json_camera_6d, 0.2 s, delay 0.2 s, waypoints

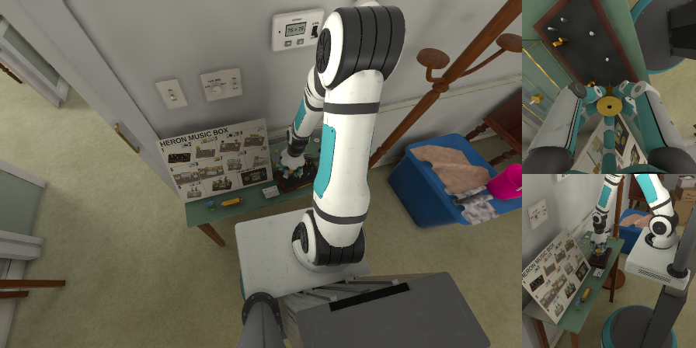R 132 -18 925, 0 47 88, -90 39 -21, 33, tips 0 -22 146, 22 -7 146, 15 21 146, -15 21 146, -23 -7 146. Camera 915, 0 -47 -88
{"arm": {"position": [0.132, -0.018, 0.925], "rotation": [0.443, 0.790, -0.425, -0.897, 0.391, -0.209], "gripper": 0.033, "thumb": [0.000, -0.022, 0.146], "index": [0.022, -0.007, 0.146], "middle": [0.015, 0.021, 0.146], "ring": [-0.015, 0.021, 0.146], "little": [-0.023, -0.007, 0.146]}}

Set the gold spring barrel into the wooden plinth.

{"arm": {"position": [0.132, -0.003, 0.951], "rotation": [0.439, 0.791, -0.426, -0.899, 0.388, -0.206], "gripper": 0.019, "thumb": [0.000, -0.007, 0.139], "index": [0.007, -0.002, 0.138], "middle": [0.003, 0.004, 0.136], "ring": [-0.004, 0.005, 0.137], "little": [-0.007, -0.002, 0.138]}}
